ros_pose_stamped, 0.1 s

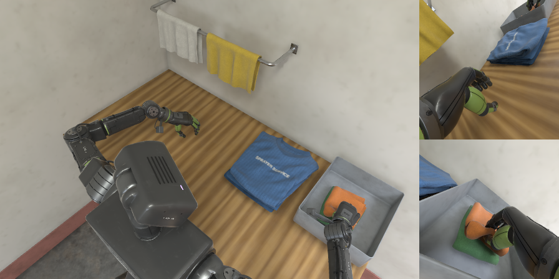R 616 -346 874, 34 1 -94, 94 0 34, 7, tips 12 37 123, 21 59 125, 4 61 125, -12 56 122, -27 58 109. L 495 341 945, 18 -15 -97, -76 60 -24, 41, tips 14 -19 124, 21 -75 125, 4 -75 125, -13 -76 122, -28 -78 109. Base. Camera -93 -294 1924, 49 43 -76, 66 -75 0
right_pose: {position: {x: 0.6156, y: -0.3462, z: 0.8739}, orientation: {x: 0.696, y: 0.697, z: 0.129, w: 0.119}}
right_gripper: {position: 0.0073}
right_thumb: {thumb_x: 0.0125, thumb_y: 0.0373, thumb_z: 0.1233}
right_index: {index_x: 0.0209, index_y: 0.0587, index_z: 0.1247}
right_middle: {middle_x: 0.0036, middle_y: 0.0606, middle_z: 0.1251}
right_ring: {ring_x: -0.0124, ring_y: 0.0558, ring_z: 0.1217}
right_little: {little_x: -0.0273, little_y: 0.0578, little_z: 0.1092}
left_pose: {position: {x: 0.4953, y: 0.3413, z: 0.9454}, orientation: {x: -0.434, y: 0.893, z: -0.110, w: 0.049}}
left_gripper: {position: 0.0412}
left_thumb: {thumb_x: 0.0145, thumb_y: -0.0190, thumb_z: 0.1243}
left_index: {index_x: 0.0212, index_y: -0.0750, index_z: 0.1254}
left_middle: {middle_x: 0.0038, middle_y: -0.0753, middle_z: 0.1249}
left_ring: {ring_x: -0.0126, ring_y: -0.0755, ring_z: 0.1217}
left_little: {little_x: -0.0277, little_y: -0.0775, little_z: 0.1094}
base: {forward: 0.0000, left: 0.0000, turn_left: 0.000}

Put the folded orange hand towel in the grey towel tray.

right_pose: {position: {x: 0.6152, y: -0.3462, z: 0.8727}, orientation: {x: 0.697, y: 0.698, z: 0.118, w: 0.111}}
right_gripper: {position: 0.0184}
right_thumb: {thumb_x: 0.0155, thumb_y: 0.0283, thumb_z: 0.1243}
right_index: {index_x: 0.0209, index_y: 0.0657, index_z: 0.1257}
right_middle: {middle_x: 0.0036, middle_y: 0.0656, middle_z: 0.1251}
right_ring: {ring_x: -0.0124, ring_y: 0.0648, ring_z: 0.1217}
right_little: {little_x: -0.0273, little_y: 0.0641, little_z: 0.1092}
left_pose: {position: {x: 0.4955, y: 0.3414, z: 0.9452}, orientation: {x: -0.434, y: 0.893, z: -0.110, w: 0.049}}
left_gripper: {position: 0.0414}
left_thumb: {thumb_x: 0.0146, thumb_y: -0.0188, thumb_z: 0.1243}
left_index: {index_x: 0.0212, index_y: -0.0745, index_z: 0.1254}
left_middle: {middle_x: 0.0038, middle_y: -0.0746, middle_z: 0.1249}
left_ring: {ring_x: -0.0126, ring_y: -0.0750, ring_z: 0.1217}
left_little: {little_x: -0.0277, little_y: -0.0769, little_z: 0.1094}
base: {forward: 0.0000, left: 0.0001, turn_left: 0.000}
